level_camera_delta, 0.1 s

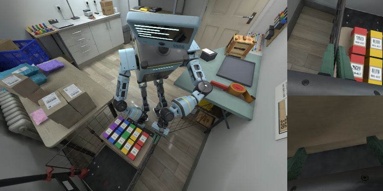R -100 1093 397, -41 76 -50, -84 -11 53, 108. L 62 731 197, -38 72 -58, -83 1 55, 7. Base. Camera 1490, -1 77 64, 100 2 0

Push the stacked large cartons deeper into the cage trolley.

R480497472496502503500 L494500515503502500493 B500500500
